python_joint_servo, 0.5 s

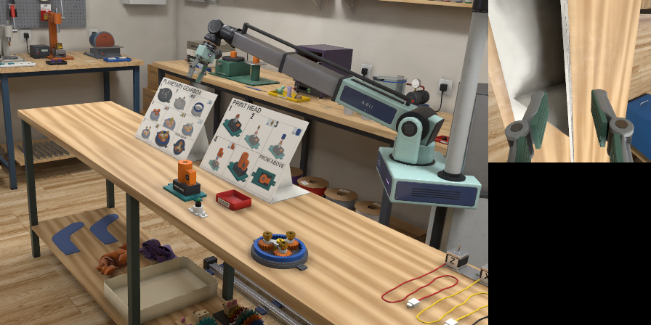R joints 29 105 235 235 29 -95 23, 918 -353 301, 36 35 -87, 63 59 50, 40. Torso joints 613. Base. Camera 503 1917 707, 8 -94 -32, -99 -10 5
arm.servo_j([0.503, 1.837, 0.235, 0.235, 0.500, -1.658, 0.401])
arm.gripper.move(0.040)
torso.move(0.613)
base.move(0.000, 0.000, 0.000)

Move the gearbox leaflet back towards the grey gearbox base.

arm.servo_j([0.469, 1.774, 0.233, 0.233, 0.492, -1.586, 0.400])
